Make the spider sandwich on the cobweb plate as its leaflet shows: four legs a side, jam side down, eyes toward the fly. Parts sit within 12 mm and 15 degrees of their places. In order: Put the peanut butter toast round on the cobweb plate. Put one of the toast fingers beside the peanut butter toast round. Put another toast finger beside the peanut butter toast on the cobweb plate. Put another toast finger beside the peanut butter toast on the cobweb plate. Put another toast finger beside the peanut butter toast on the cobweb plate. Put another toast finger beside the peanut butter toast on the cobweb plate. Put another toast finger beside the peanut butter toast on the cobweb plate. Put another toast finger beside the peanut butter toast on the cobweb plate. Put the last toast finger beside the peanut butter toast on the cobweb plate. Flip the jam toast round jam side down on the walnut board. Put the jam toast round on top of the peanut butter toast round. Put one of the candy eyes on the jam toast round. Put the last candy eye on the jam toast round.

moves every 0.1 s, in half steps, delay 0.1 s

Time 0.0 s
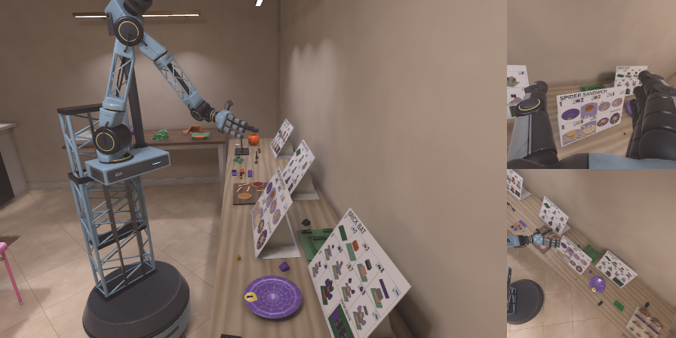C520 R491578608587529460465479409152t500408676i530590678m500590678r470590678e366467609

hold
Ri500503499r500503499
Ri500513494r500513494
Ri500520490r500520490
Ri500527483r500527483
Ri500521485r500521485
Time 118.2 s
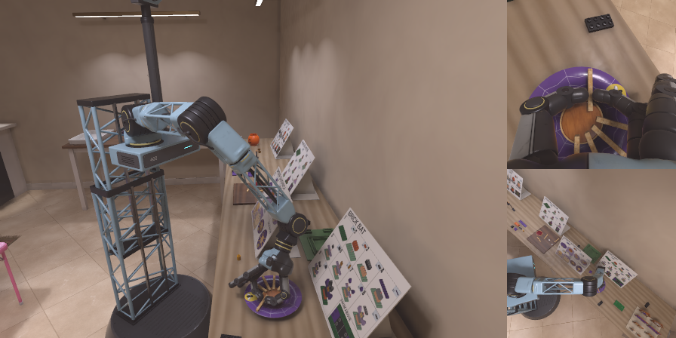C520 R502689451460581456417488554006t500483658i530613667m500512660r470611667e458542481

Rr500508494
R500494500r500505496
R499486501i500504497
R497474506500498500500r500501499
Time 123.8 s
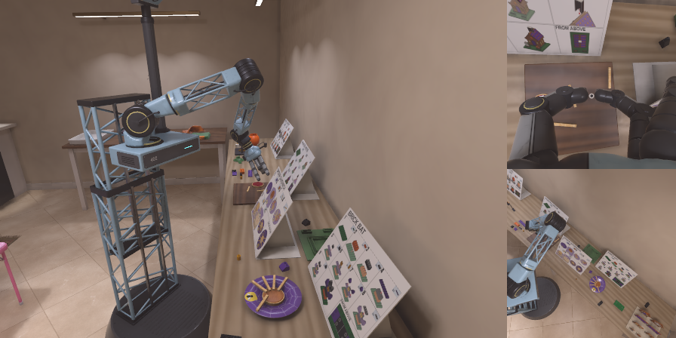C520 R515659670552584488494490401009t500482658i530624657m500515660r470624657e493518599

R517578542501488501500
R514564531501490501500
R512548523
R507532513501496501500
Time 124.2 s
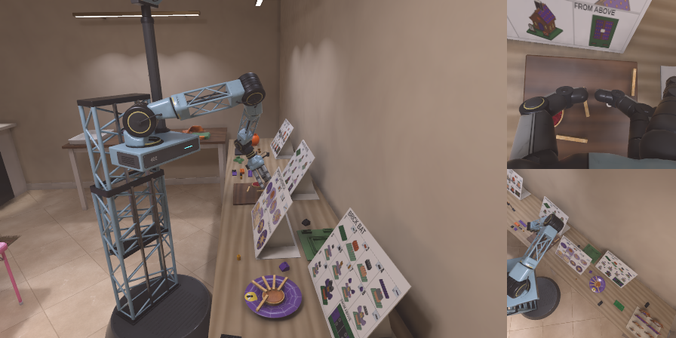C520 R518675680551586492503489401009t500482658i530624657m500515660r470624657e495532607

R503518506
R501508501
hold
hold
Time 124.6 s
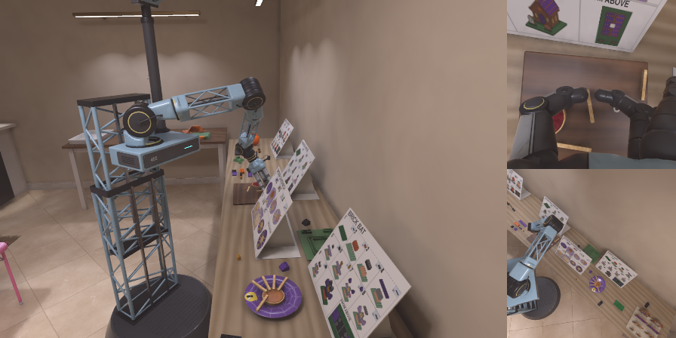C520 R519680682550586493504489401009t500482658i530624657m500515660r470624657e496536608

hold
R500504497t500498500m500502500
R501512499t500495500m500505500
R501524499
R500532500e504530501
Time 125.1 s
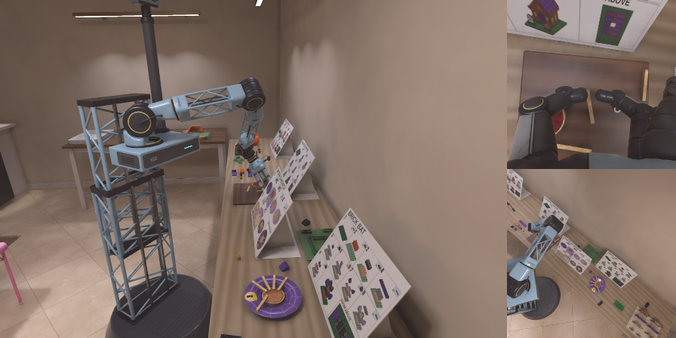C520 R519681681550586493504490401013t500481658i530624657m500517660r470624657e496537608

R499536499
R499534499
R500526500
R500520500
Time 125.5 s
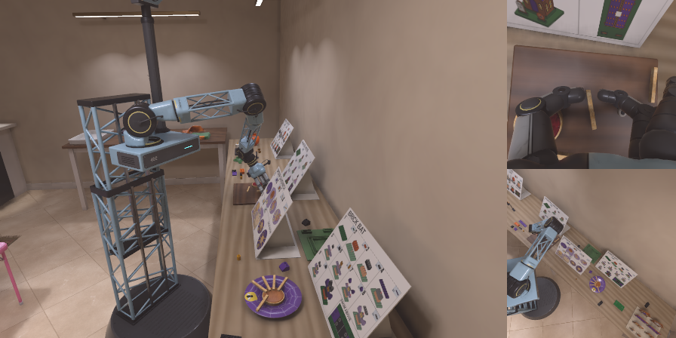C520 R519688681550586493504490401019t500478658i530624657m500520660r470624657e496543609

R500514500
R500508500
hold
Rt500499501
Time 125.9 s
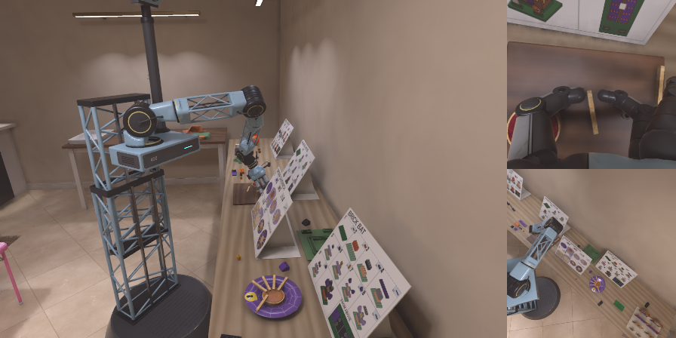C520 R519691681551586493504490401018t500478657i530624657m500520660r470624657e497545610

Rt500499502
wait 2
R499502499t500502501m500497500
R499500499t500504501m500496501
Rm500496501
Rt500504500m500495500
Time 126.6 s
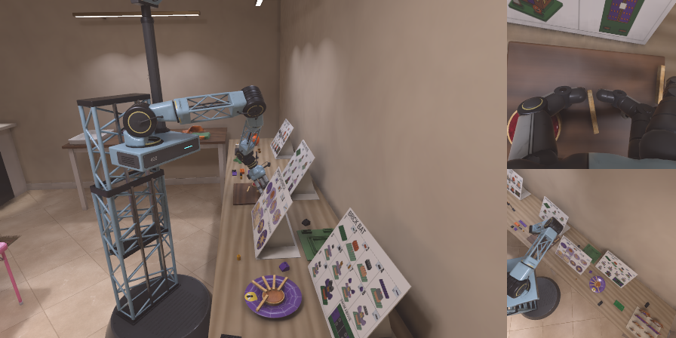C520 R519691681550586493504490401013t500481658i530624657m500517660r470624657e497545610

Rt500503500m500494499
Rt500503500m500495499
Rt500503500m500495500
Rt500501500m500495500
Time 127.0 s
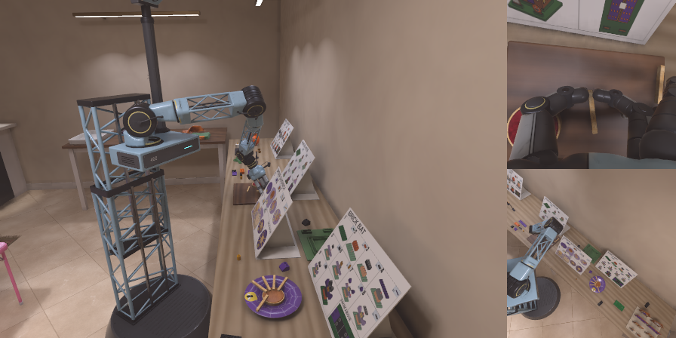C520 R519691681550586493504490401004t500484658i530624657m500512660r470624657e497545610

Ri500499501m500498499r500499501
R501500499t500502498i500493506m500496497r500495504
R501498499m500497497r500493506
R500494500t500503499i500492506m500496498r500492506
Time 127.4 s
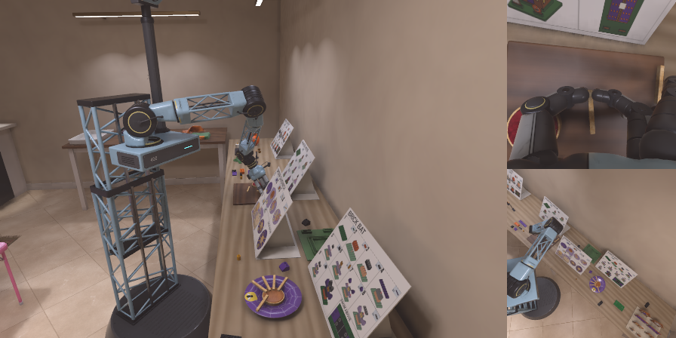C520 R519691681550586493504490401002t500484657i530619661m500510659r470620661e497545610

R500484500t500502500i500492506m500498500r500492506
R500474500i500492505r500493505
R500464500t500502499i500494504r500494504
R499460499i500497502m500497499
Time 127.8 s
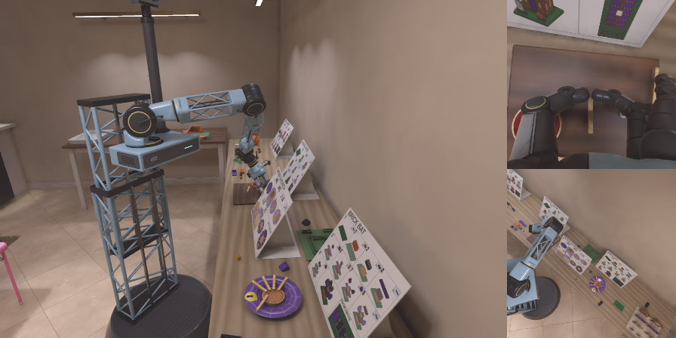C520 R519686681551586493504490401002t500485658i530610668m500510660r470612667e496541609

R499466499
R500476500
R500488500
hold
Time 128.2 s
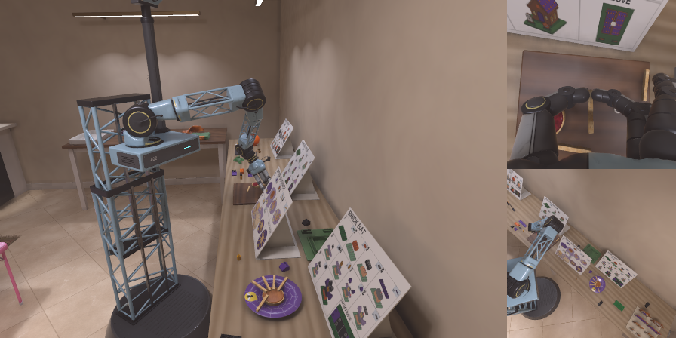C520 R519681681551586493504490401002t500485658i530609668m500510660r470610668e496537608

hold
hold
R500492497
R499484496
R497468489i500501499
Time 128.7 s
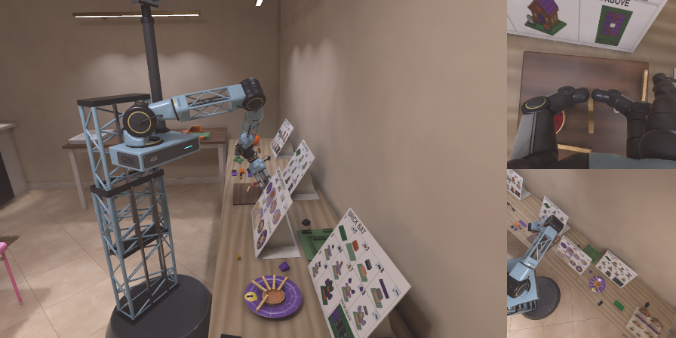C520 R519680681551586493504490401002t500485658i530609669m500510660r470610668e496537608

R496456482501502499500
R496436473501506499500
R493422465500506497500
R491406458500508497500e488422455
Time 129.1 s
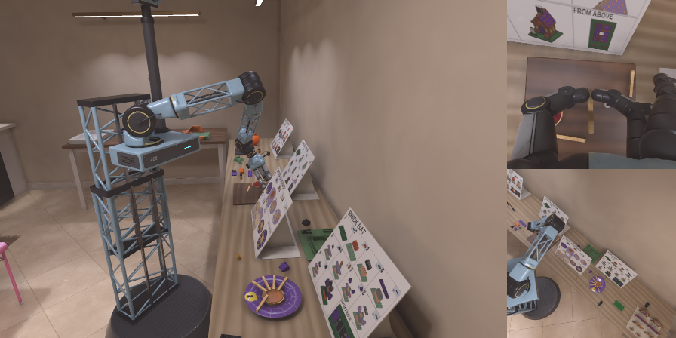C520 R518670677551586493502491400002t500485658i530610668m500510660r470610668e495529604

R488396452501508496500
R491390449501510496500
R490392448500510497500
R488394446500510497500
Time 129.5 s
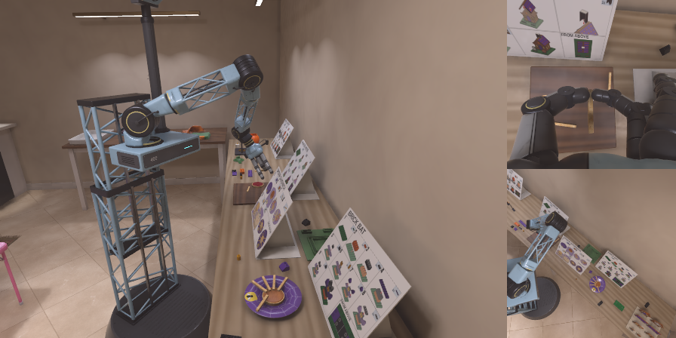C520 R516649667553584491496492400002t500485658i530610668m500510660r470610668e492512594

R488394444500510497500
R488396438501512496500e456410440
R489400434503512497500
R491406427501514499500
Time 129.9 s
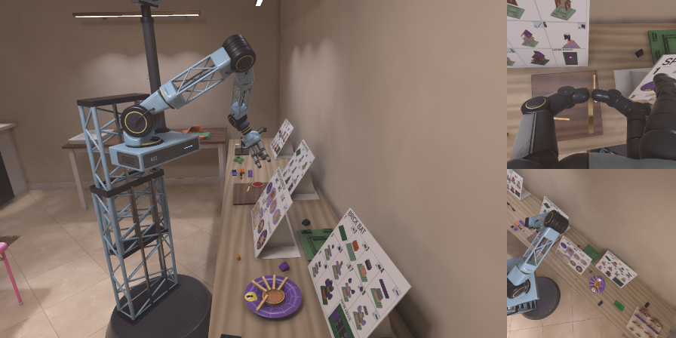C520 R514628656555583488489494401002t500485658i530610668m500510660r470610668e484493583

R491408424501514499500
R489410419500514497500
R489414414500514497500
R491418410501516499500e417424436
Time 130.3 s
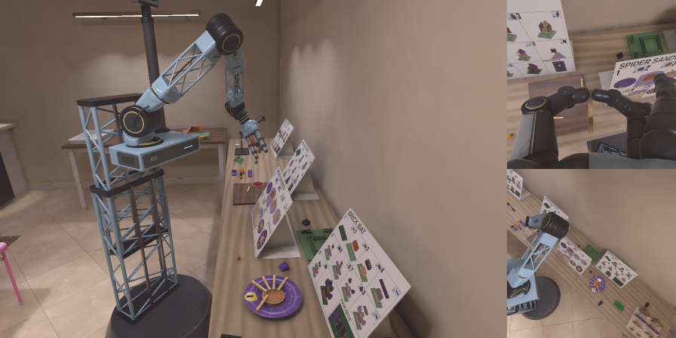C520 R512610640555582485480495402002t500485658i530610668m500510660r470610668e472475570

R492424408501516499500e412428436
R493428404501518499500e406432441
R493434401501518499500e401434450
R496440398501518499500e401438456
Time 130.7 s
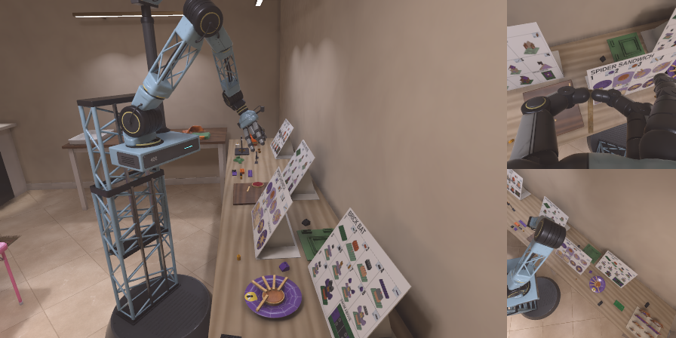C520 R510595622554581480469497405002t500485658i530610668m500510660r470610668e454460557

R498446397501518499500e401446464
R499452395500518497500e404452470
R496460395500518497500
R498466391499520499500
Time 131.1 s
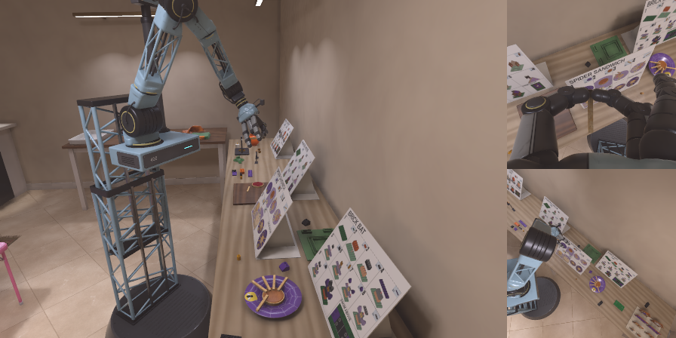C520 R510585601553581474458499409002t500485658i530610668m500510660r470610668e433448549

R500472385500520500500
R505480384500522500500
R503490383500522500500
R503500383499522499500e469494480
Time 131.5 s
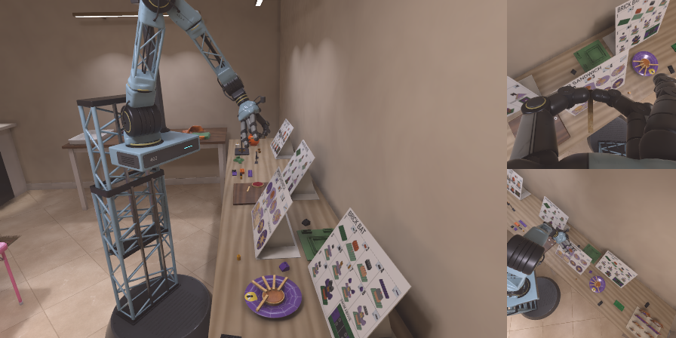C520 R510580575549581467444500417002t500485658i530610668m500510660r470610668e415441545

R503506383499522499500e480502472
R503514383499524499500e495508465
R506520383499524499500e505514460
R506530385497524500500e517520452
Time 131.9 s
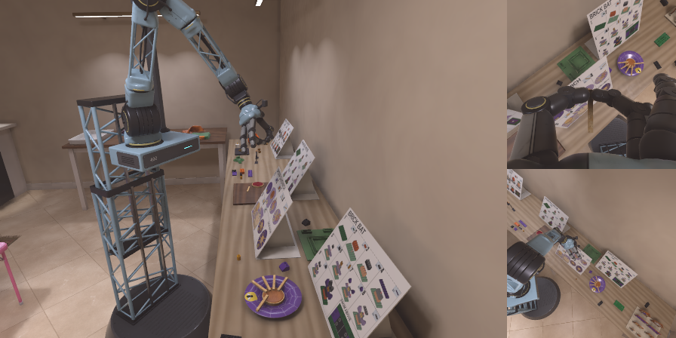C520 R511582551543581459432500427002t500485658i530610668m500510660r470610668e413442539

R505536387497524500500e524528445
R502544390499524501500
R502548390499524501500
R500552394499524501500
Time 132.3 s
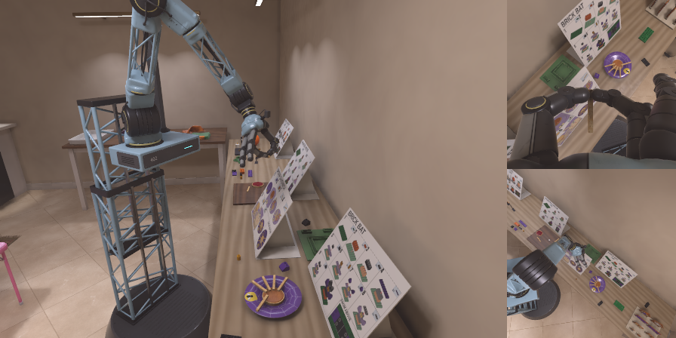C520 R511589531536581453422499437002t500485658i530610668m500510660r470610668e416447530

R500556397497524500500
R498562400499524501500
R498566400499524501500e538556430
R496568401499526501500e538562430
